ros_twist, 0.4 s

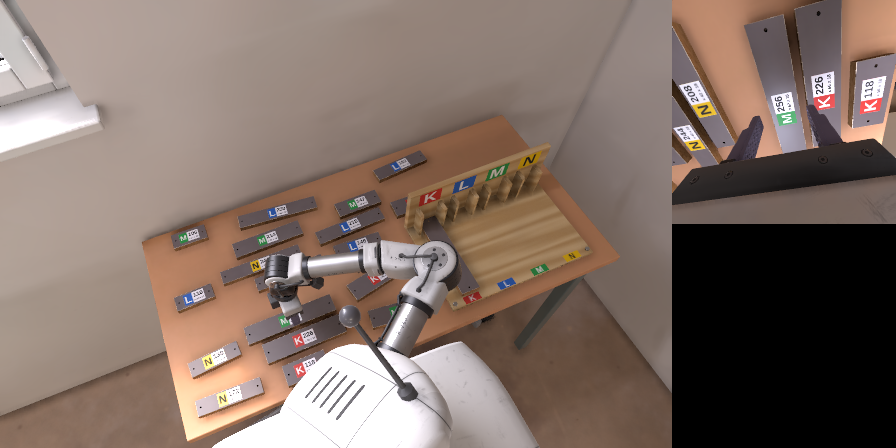R 613 13 72, 0 -1 -100, -100 -2 0, 62. Base. Camera 58 45 1322, 51 -16 -84, -37 -93 -5

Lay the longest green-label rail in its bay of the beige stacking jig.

twist: {linear: {x: 0.000, y: 0.012, z: -0.020}, angular: {x: 0.00, y: 0.00, z: -0.02}}
gripper: {position: 0.062}
cmd_vel: {linear: {x: 0.000, y: 0.000}, angular: {z: 0.000}}
